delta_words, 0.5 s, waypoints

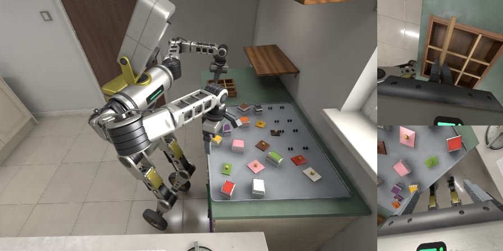R 56 545 504, 0 100 0, -49 0 -87, 110. L 129 667 1162, -18 98 5, 98 18 0, 5. Base. Camera 753, -6 67 74, 100 8 0

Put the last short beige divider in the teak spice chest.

R right 0 L right 1 down 8 near 4 cw 2 close 5 B500500500
